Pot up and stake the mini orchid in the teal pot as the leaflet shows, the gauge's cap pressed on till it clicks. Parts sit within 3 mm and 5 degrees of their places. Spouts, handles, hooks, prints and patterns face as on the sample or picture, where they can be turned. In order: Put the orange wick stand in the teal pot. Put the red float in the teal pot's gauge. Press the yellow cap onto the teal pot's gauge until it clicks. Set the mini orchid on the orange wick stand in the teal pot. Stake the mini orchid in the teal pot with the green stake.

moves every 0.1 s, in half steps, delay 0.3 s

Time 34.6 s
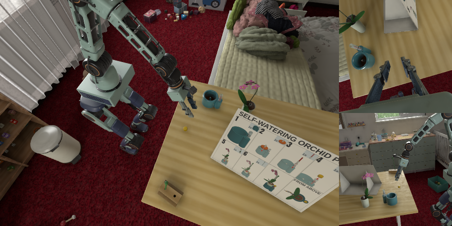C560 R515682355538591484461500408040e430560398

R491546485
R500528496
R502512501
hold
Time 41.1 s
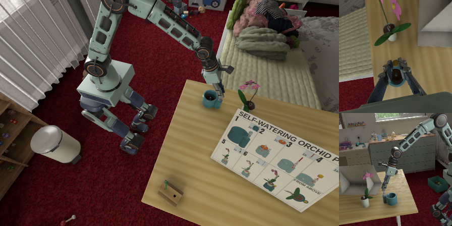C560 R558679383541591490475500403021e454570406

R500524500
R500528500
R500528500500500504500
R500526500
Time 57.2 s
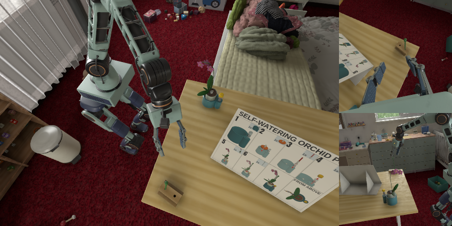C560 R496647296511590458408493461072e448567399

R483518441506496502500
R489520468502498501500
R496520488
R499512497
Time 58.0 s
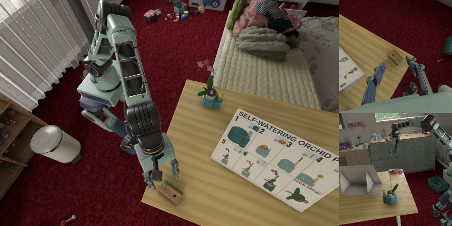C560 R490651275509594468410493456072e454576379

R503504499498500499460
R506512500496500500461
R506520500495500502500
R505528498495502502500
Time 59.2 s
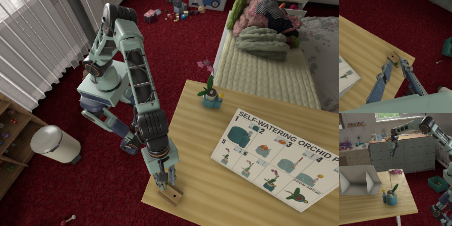C560 R492660274506593464410489457030e457578380

R500500500500500500470
hold
hold
hold
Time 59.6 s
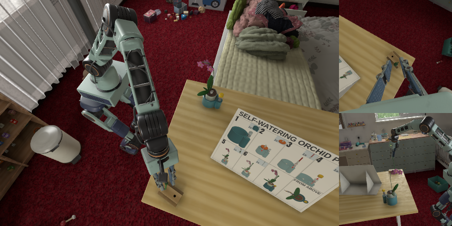C560 R492661274506593464411489457030e457578380

hold
hold
hold
hold
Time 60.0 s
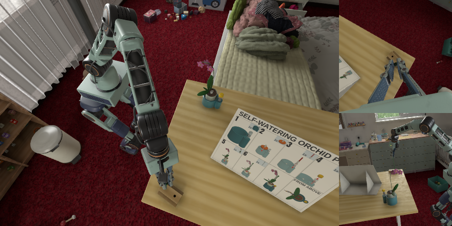C560 R492661274506593464410490457012e457578380

R502488501
R502474501
R504460501
R505452504e497494507
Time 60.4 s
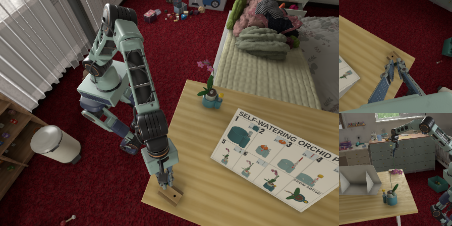C560 R492661274506593464410490457012e457578380

R510448513500498500500e497492514
R518448525501494498500
R533450546501490498500
R546456568501486498500
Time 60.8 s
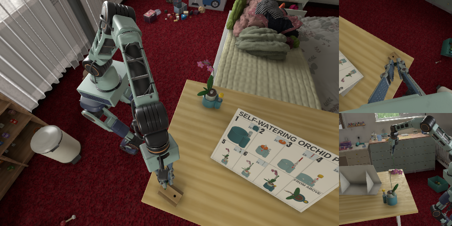C560 R493650275507593464411489456011e456576381

R553464582500482500500
R553470584503480499500
R554474586503480499500
R554478584503480499500
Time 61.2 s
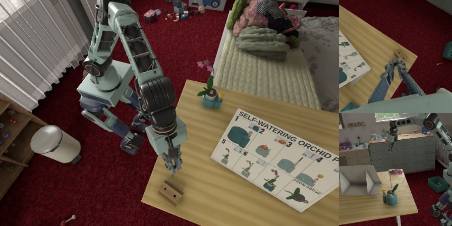C560 R502640288511593465416490447011e452571390

R556480587503480499500e487486538
R556482587503480497500
R554484591503480497500
R552484590503480499500
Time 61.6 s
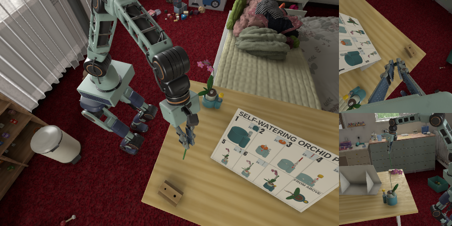C560 R512635305516593468423492437011e448568397

R553486588503480499500
R554488591503480499500
R552488590503480499500
R552488590503478499500
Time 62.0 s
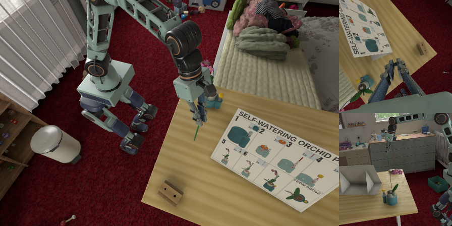C560 R524631324522593472434494426011e445565404

R551492592503478499500e499500523
R549492593503480499500e503502525
R546494594503480499500
R546496594503480499500
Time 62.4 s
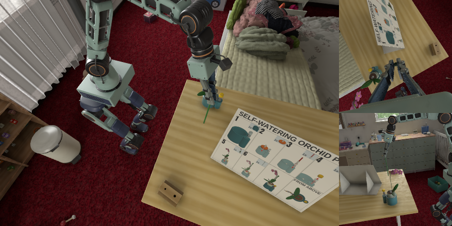C560 R535629344527594477446495416011e443564408

R546498596503480497500
R542498594503480499500
R534502593503480499500
R524508590503482499500
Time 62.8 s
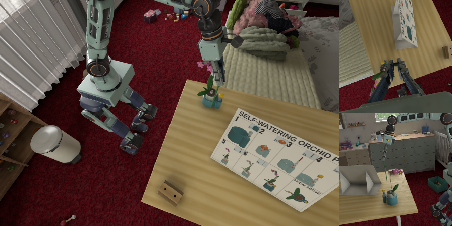C560 R547628368531594484461497408011e444564414

R504514571503488499500
R489518549503492499500
R482516529
R485512516
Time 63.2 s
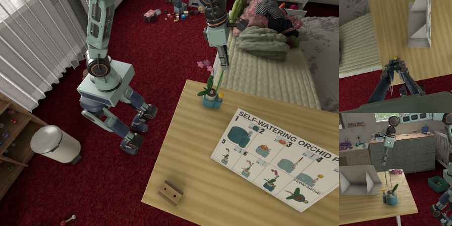C560 R552630386533594489472498404011e443564417

R491508507
hold
hold
hold
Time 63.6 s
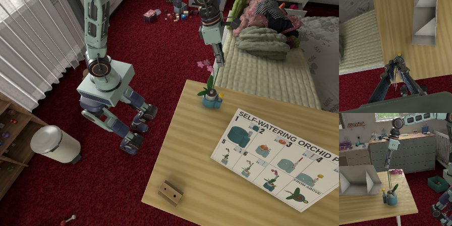C560 R548632391534594490474499403011e439563418

R501502498
R501506498498500499500
R500512500
R500516500
R500522500
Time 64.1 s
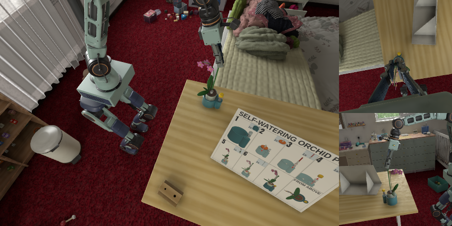C560 R548633390534594490474499403011e439563418

R500528500
R500532500e505504509
R500534500
R500532500
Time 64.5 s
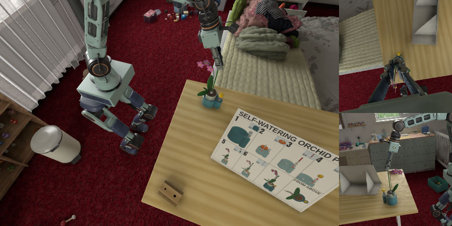C560 R548637390534593490474499403011e439563418

R500528500
R500526500
R500524500
R500520500
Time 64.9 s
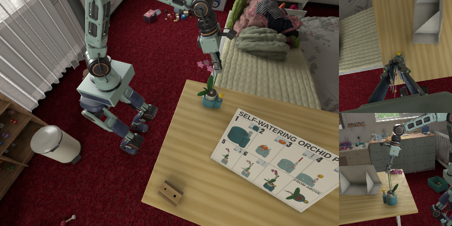C560 R548643390534593490474499403011e440563419

R500526500
hold
R500524500
R500516500
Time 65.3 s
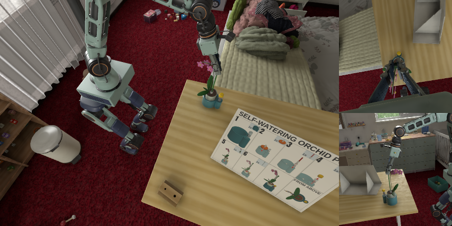C560 R548644390535593489474499403011e440563419

R500506500
hold
R500504500
hold
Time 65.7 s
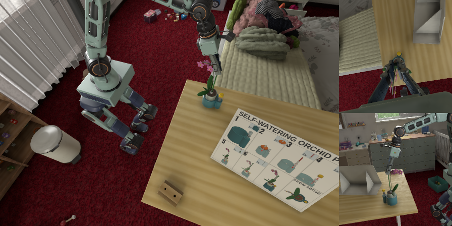C560 R548644390535593490474499403011e440563419

hold
R498504499499500502511
hold
hold
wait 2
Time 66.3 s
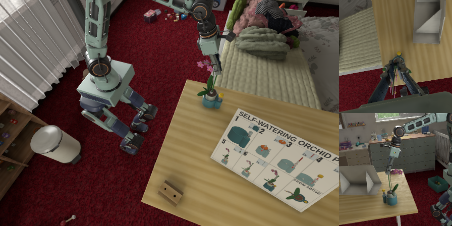C560 R548645390534593489474498403014e440563419

hold
R500490500500500500540
R495478502500500500540
R485462505500500500540
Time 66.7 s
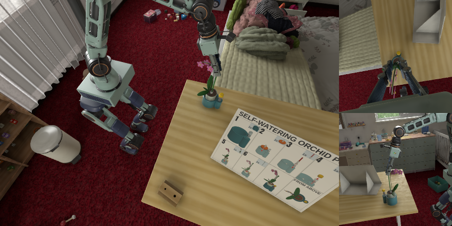C560 R548645390534593489474498403023e440563419

R475450507500500500540
R466442510502500501540
R461440510502500501540
R466442510500500500540
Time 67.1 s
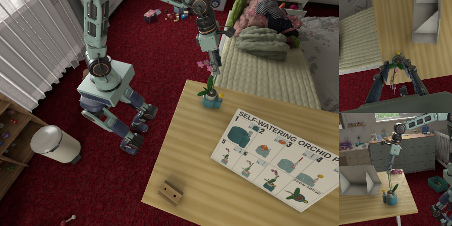C560 R546639391534593489474498403050e438562419

R473448508500500500540
R485462505500500500539
R493476501
R499488502
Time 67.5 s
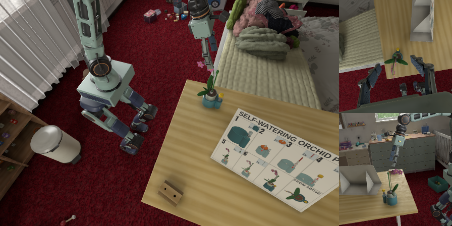C560 R539626393534593489474499403106e428559416

hold
hold
hold
hold
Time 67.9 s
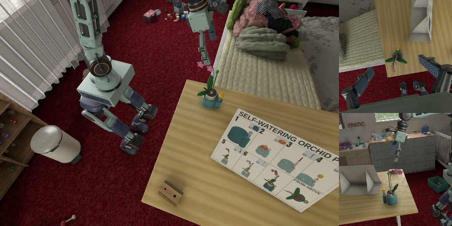C560 R537621394535593489474499403138e425558414

hold
hold
hold
hold
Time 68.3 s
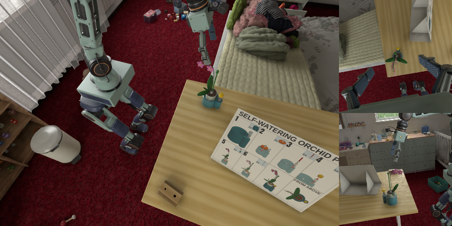C560 R537621394534593490474499403138e426558414

hold
hold
hold
hold
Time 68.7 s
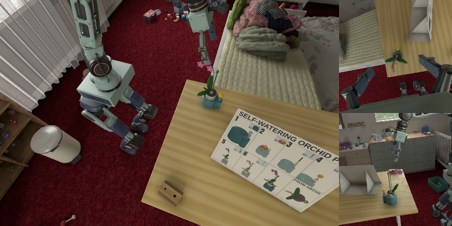C560 R537621394534593490474499403138e426558414

done
